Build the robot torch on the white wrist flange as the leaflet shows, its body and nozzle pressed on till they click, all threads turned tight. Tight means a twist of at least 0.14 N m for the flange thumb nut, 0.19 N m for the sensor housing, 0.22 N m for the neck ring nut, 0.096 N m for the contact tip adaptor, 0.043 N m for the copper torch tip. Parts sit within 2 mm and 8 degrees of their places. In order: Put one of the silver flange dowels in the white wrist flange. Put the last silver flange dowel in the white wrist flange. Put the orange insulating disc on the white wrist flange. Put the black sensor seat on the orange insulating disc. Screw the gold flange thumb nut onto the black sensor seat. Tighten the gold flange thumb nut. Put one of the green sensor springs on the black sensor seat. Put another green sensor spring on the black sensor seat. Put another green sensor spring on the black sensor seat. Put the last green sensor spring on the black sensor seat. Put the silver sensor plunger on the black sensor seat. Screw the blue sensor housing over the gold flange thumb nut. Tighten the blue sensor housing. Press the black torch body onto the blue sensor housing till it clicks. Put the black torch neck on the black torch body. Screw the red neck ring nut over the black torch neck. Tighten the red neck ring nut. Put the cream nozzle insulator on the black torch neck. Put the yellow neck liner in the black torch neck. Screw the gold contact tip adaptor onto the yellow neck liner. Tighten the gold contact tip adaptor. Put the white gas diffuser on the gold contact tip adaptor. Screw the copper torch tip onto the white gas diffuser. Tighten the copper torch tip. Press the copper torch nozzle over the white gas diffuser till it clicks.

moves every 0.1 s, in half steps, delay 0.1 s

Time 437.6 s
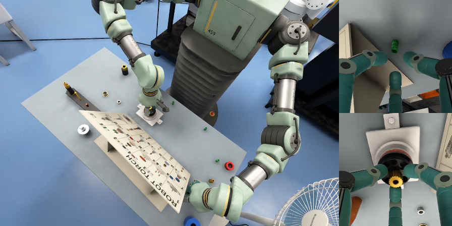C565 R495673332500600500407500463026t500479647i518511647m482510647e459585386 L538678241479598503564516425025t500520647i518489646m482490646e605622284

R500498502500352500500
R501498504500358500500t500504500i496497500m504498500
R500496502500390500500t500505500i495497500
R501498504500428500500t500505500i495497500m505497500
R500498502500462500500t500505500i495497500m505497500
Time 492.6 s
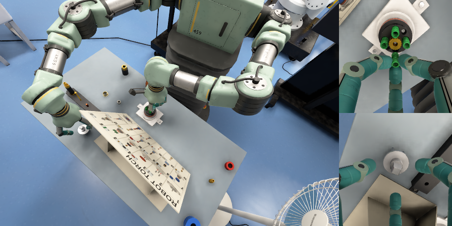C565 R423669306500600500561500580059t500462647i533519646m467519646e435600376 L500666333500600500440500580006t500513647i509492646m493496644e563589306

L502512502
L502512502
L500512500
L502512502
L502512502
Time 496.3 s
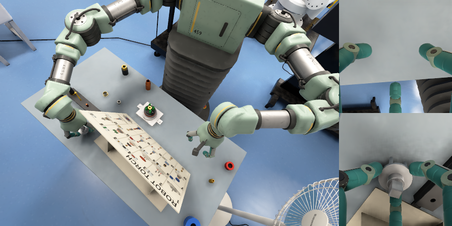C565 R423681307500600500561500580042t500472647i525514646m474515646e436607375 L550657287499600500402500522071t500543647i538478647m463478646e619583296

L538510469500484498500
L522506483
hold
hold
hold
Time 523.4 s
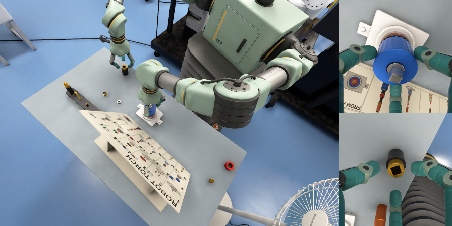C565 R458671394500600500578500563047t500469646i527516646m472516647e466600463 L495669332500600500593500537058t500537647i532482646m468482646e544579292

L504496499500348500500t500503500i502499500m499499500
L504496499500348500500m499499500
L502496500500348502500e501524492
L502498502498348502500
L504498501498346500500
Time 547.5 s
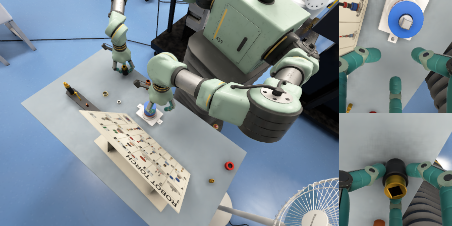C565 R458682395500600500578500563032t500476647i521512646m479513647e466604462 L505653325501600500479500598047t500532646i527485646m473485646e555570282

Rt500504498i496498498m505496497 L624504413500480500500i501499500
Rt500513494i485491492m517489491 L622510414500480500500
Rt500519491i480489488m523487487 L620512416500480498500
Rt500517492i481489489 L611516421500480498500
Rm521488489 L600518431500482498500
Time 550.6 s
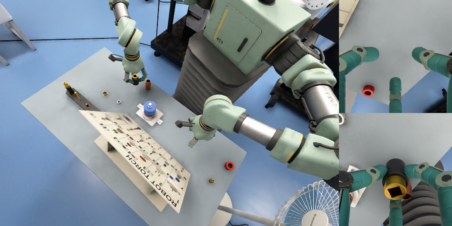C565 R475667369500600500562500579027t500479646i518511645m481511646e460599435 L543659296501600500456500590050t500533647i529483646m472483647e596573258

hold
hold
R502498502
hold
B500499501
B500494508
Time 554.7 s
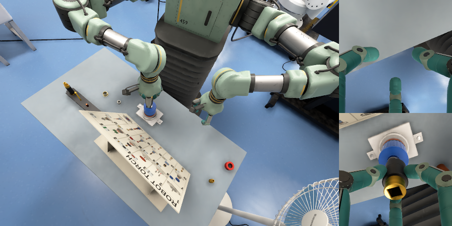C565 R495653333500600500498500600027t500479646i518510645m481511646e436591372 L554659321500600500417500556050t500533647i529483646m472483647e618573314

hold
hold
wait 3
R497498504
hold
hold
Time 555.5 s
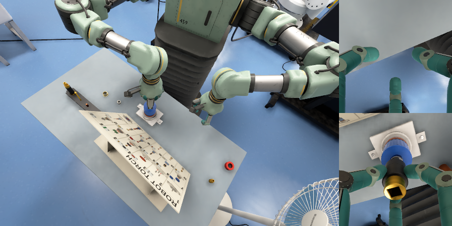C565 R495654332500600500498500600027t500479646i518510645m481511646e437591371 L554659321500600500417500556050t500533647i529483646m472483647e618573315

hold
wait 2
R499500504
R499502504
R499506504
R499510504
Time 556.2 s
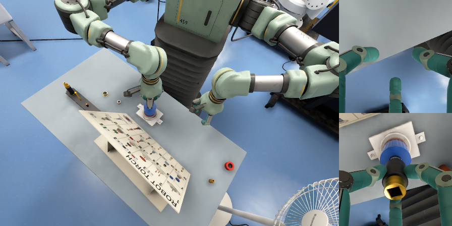C565 R495654332500600500498500600027t500479646i518510645m481511646e437591371 L554659321500600500417500556050t500533647i529483646m472483647e618573315

R500512502
R500512502
R500512502
R498510502
R498510502
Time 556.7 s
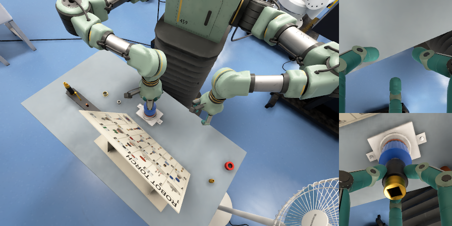C565 R495657333500600500498500600027t500479646i518510645m481511646e437593371 L554659321500600500417500556050t500533647i529483646m472483647e618573315

R498508502
R500506502
R501504504
R501504504
hold
R498496502
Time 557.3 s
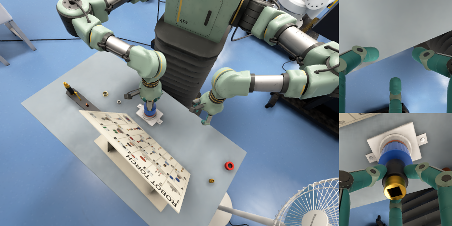C565 R495658332500600500498500600027t500479646i518510645m481511646e436594371 L554659321500600500417500556050t500533647i529483646m472483647e618573315

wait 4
R501498504
R501500504t499528484i469481478m534478474
R501502504t499530483i468480476m535478472
R501506504t499530482
R501508504t499530482m535477471
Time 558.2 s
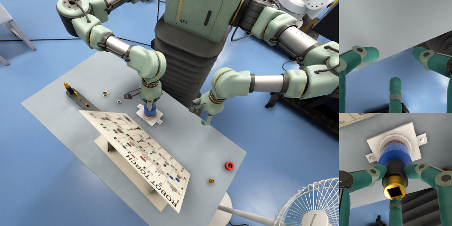C565 R495658332500600500498500600027t500479646i518510645m481511646e436594371 L554659321500600500417500556050t500533647i529483646m472483647e618573315

R501512504
R501514504
hold
R501514504
hold
R499514504
hold
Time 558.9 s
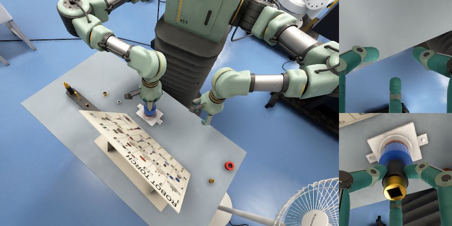C565 R495659332500600499498501600026t500479645i518510645m481511646e436595371 L554659321500600500417500556050t500533647i529483646m472483647e618573314

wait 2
R501508504
R501502504
R501496504
R499492504
hold
R501492504
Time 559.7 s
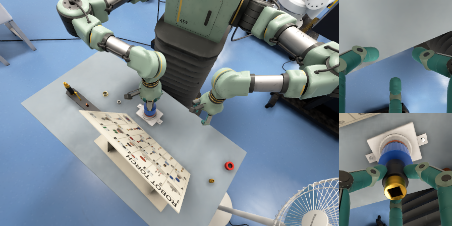C565 R495659332500600500498500600026t500479645i518510645m481511646e436595371 L554659321500600500417500556050t500533647i529483646m472483647e618573314

hold
hold
hold
Rt499523488i474485483m528481481 L514504482500470500500
Rt500508497i490494496m510493495 L531512460500440500500
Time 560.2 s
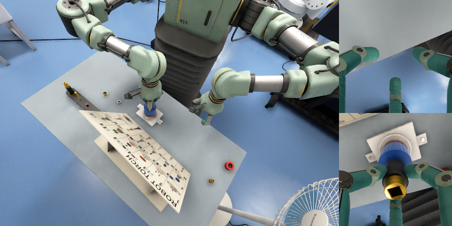C565 R495658333500600500498500600026t500479645i518510645m481511646e436594371 L554659321500600500417500556050t500533647i529483646m472483647e619573315

R500494502t500499500i501500500m499500500 L547520439500412500500
R500490502t500498500i502501500m499501500 L553524429500398500500
R500472502t500497500i503501500m498501500 L555526424500390500500
R496448502t500502499i499499499m502499499 L557526424498388500500
R479426507i498499499 L557526424498388498500
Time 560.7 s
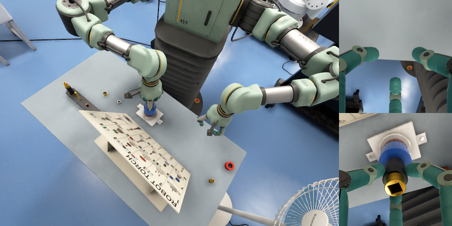C565 R495656333500600500498500600033t500475646i521511646m479513646e436594371 L562663308500600501400500500050t500533647i529483646m472483647e627579316

R455418512t500501500i498500500 L557524424498388498500
R418434521500498500500t500503499i495498499m505496498 L555524424500388498500e523528507
R387458527t500498501i502502501m498501501 L555526424500388500500e519530506
R363484532 L555526424498388500500e515530504
R353498533500498500500 L556528422498388498500e510530503
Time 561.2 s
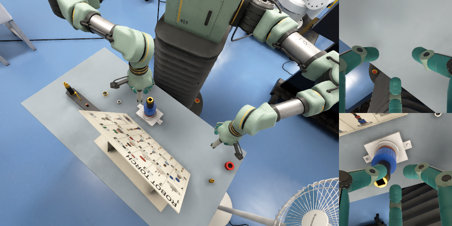C565 R483645335500600500497500600027t500478646i519511645m482511645e430585378 L573668293500600501427500432050t500533647i529483646m472483647e634585318

R351506535500498500500 L557528424498388498500e506528501
R351510535 L557530424500388498500
R351512535500498500500 L555530426498388500500
R351514533500498500500 L553532429498392500500
R351516533 L546534436498402500500
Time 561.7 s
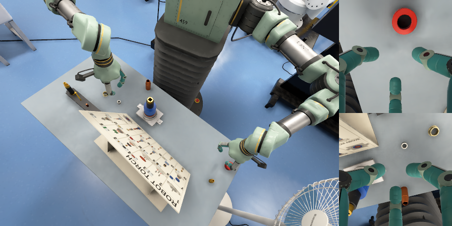C565 R457646341500600500496500600033t500476646i521512646m479512647e415585397 L583674280500600501485501401050t500533647i529483646m472483647e636590319

R351518533500496502500 L538532449500416500500
R351520535 L524524467500442500500
R351520535 L514512484
R353522535500498500500
R357522535500498500500
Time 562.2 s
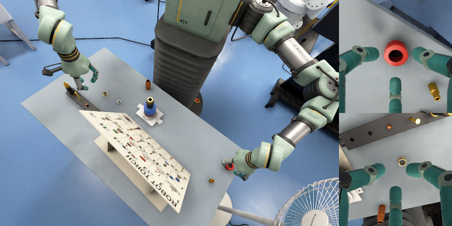C565 R429650347500600500494500600033t500476646i521512646m479512647e407586414 L589680270500600501536501407050t500533647i529483646m472483647e635596318

R369524531
R383524527
R404524523500498502500
R424524518
R451516512
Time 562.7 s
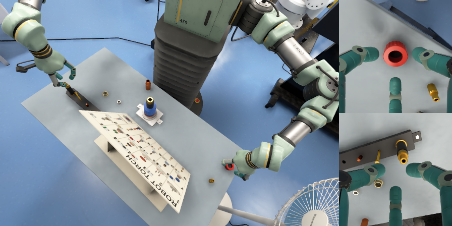C565 R404655352501600500493500600033t500476646i521512646m479512647e405589423 L590680270500600500538500407050t500533647i529483646m472483647e635596318

hold
R493502505
hold
hold
hold
hold
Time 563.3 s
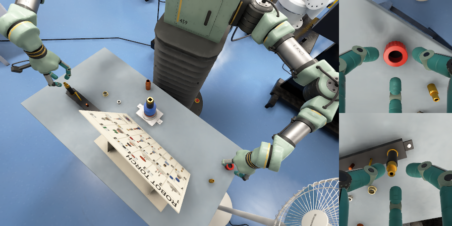C565 R398657354500600500492500600033t500476646i521512646m479512647e404590424 L590680270500600500538500407050t500533647i529483646m472483647e635596318

hold
hold
R502496500 L498498502
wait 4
R510512501
R516530500
R516550502
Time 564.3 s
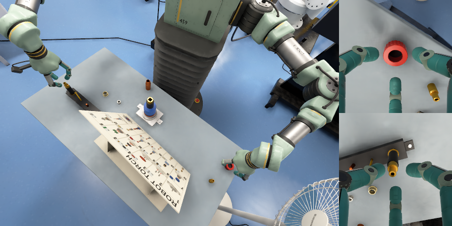C565 R398658353500600500492500600033t500476646i521512646m479512647e404590424 L589680270500600500538500407050t500533647i529483646m472483647e635596318

R510562501
R504568503
R502568502
R500560502
R502548502
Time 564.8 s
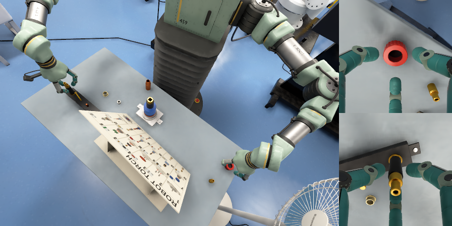C565 R400669353500600501492499600033t500476646i521512646m479512647e404595423 L589680270500600500538500407050t500533647i529483646m472483647e635596318

R502530502
hold
R500504502
R500500502t500504500i497498500m503498500
Rm504497500
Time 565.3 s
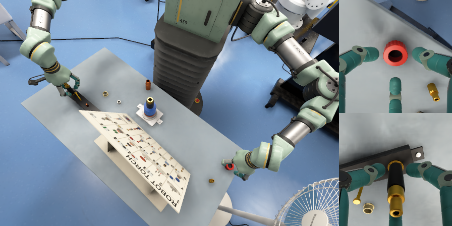C565 R400675353500600500492500600033t500476646i521512646m479512647e405599422 L589680270500600500538500407050t500533647i529483646m472483647e635596318

Rt500504500i497498500
Rt500504500i496498500m504497500
Rt500504500m504498500
Rt500504500i496498500m504498500
Rt500504500i496498500m505498500
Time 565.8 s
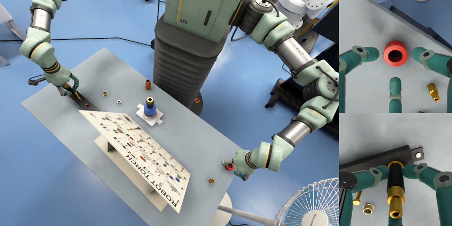C565 R400676353500600500492500600020t500482646i517510646m484509647e405599422 L589680270500600500538500407050t500533647i529483646m472483647e635596318

Rt500502500m505497500
Ri499499500m502499499
Rt500505498i494497497m506496496
Rt500509496i489494494m511494493
Rt500508496i490495495m510494494
Ri491495495m509495495
hold
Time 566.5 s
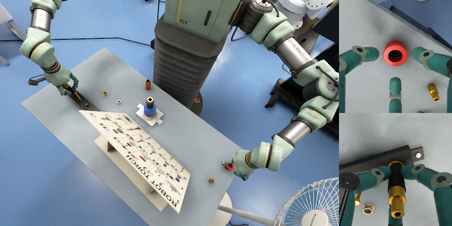C565 R400676353500600500492500600015t500485647i515508646m487507646e405599422 L589680270500600500538500407050t500533647i529483646m472483647e635596318

hold
R502474502m510494495
R508450503i490494495
R534426502t500508496
R567412503m511494494
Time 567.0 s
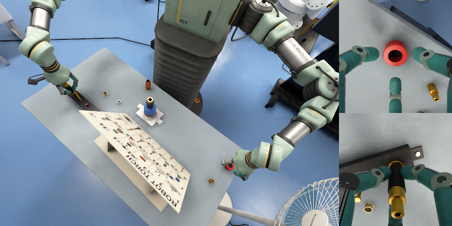C565 R400673353500600500492500600015t500485646i514508646m487507646e405598422 L589680270500600500538500407050t500533647i529483646m472483647e635596318

R599412499t500509496i489493494m512493494
R619416497t500510495i487493493m513493492
R632424491
R637432486m513493493
R639438482
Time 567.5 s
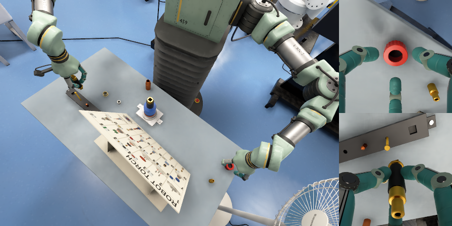C565 R417658353499600500492500600015t500485646i514508646m487507646e405591422 L589680270500600500538500407050t500533647i529483646m472483647e635596318

R640442478
R642446476500498498500
R642448474
R643452469
R643454467
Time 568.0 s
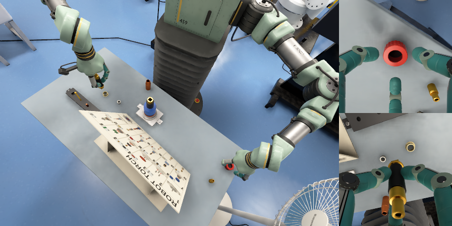C565 R444647348500600500492500600015t500485646i514508646m487507646e409586409 L589680270500600500538500407050t500533647i529483646m472483647e635596318

R645458465
R644460463
R642466463
R640470462
R630478463
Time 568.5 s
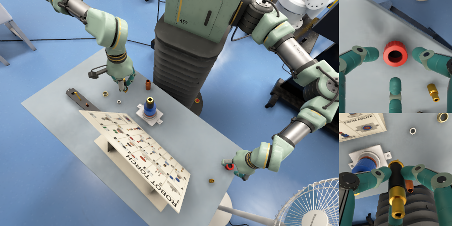C565 R469640341500600500491500600015t500485646i514508646m487507646e421582389 L589680270500600500538500407050t500533647i529483646m472483647e635596318

R616486465
R591500474
R566512481
R539514489
hold
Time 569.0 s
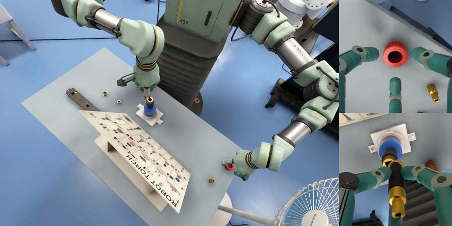C565 R493638333500600500491500600015t500485646i514509646m487507646e435581374 L590680269500600500538501407050t500533647i529483646m472483647e635596318

hold
hold
hold
Rt500509496i488492493m513494493
hold
R499498504
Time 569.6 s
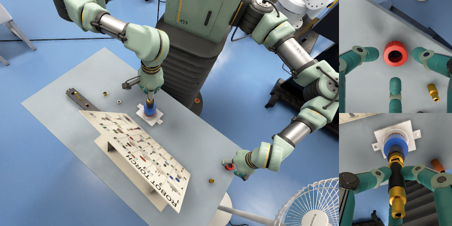C565 R495640332500600500491500600015t500485646i514508646m487507646e437582372 L590680270500600500538500407050t500533647i529483646m472483647e635596318

R497498504
hold
hold
hold
hold
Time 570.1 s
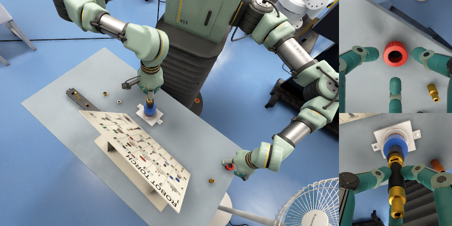C565 R495640332500600500491500600015t500485646i514508646m487508646e437582372 L590680270500600500538501407050t500533647i529483646m472483647e635596318

hold
R499500504
R501504504
R501508504
R501510504
R498512502
R498512502
R498512502
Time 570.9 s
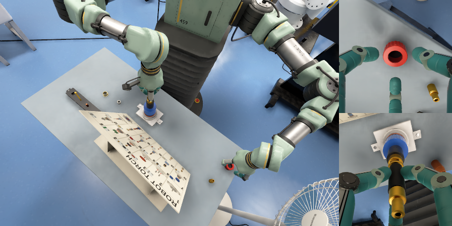C565 R495642333500600500491500600015t500485646i514508646m487508646e437583372 L590680270500600500538501407050t500533647i529483646m472483647e635596318

R499510504
R499508504
R499506504
R498506502
R500504502
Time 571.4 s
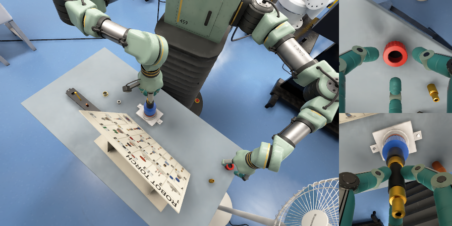C565 R495644333500600500491500600015t500485646i514508646m487508646e436585372 L590680270500600500538501407050t500533647i529483646m472483647e635596318

hold
hold
R499502504
R498496502
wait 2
R499498504i487493493m512493493
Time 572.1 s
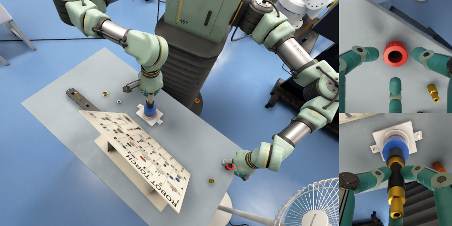C565 R495645332500600500491500600015t500485646i514508646m487507646e436585372 L590680270500600500538501407050t500533647i529483646m472483647e635596318

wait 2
Rt500505498i493496497m507496497 L501510504
Rt500501500i499500500m501500500 L502524504
Rt500499500i501501500m499501500 L502534504
R498492502i500500499 L502532502t500496500i497502500m504502500
R498476502t500499499i501500499m499501499 L500522502t500495500i496502500m504503500
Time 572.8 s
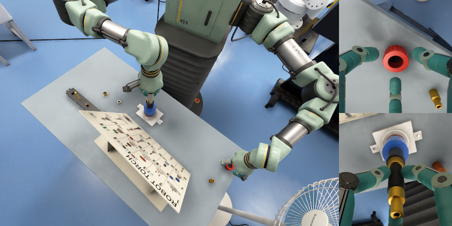C565 R495644333500600500491500600018t500483647i515509646m486508647e436585372 L590684270500600500538501407050t500533647i529483646m472483647e635597318

R499452504t500498500i502501500m498501500 Lt500495500i496502500m504503500
R501418504t500490500i509505501m491505500 Lt500495500i496502500m505503500
R495396507t500490500i508505501m491505500 Lt500495500i496502500m505502500
R474406517t500493500i506504501m493504500 Lt500495500i496502500m505502500
R446436533m497502500 Lt500495500i496503500m505503500
